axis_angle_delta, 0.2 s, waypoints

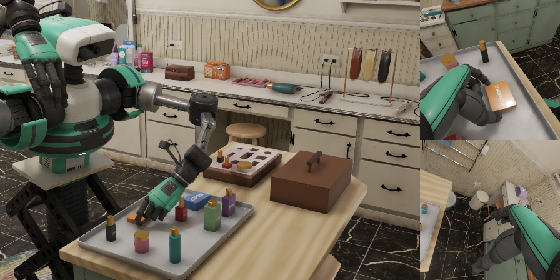R 464 -355 429, 0 0 -100, 98 -21 0, 96, tips 15 -12 123, 21 106 124, 4 106 125, -13 107 122, -28 104 102. L 434 -61 23, -49 -9 -87, -18 98 0, 36, tips 14 -11 124, 15 -82 125, 6 -44 69, -10 -41 61, -21 -40 55. Base. Camera 1370 -953 691, -59 74 -32, 78 63 1

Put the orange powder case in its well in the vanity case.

right position: 0.0 0.0 0.0; rotation: -0.22 -0.05 0.97 0.9
left position: 1.9 8.3 6.6; rotation: 0.18 -0.98 0.00 13.8; gripper: 2.1; thumb: 0.2 -1.5 -0.2; index: 0.2 1.6 -0.2; middle: 0.0 -0.1 -0.6; ring: 0.0 0.0 -0.3; little: 0.0 -0.1 -0.3
base: 0.0 0.0 0.0
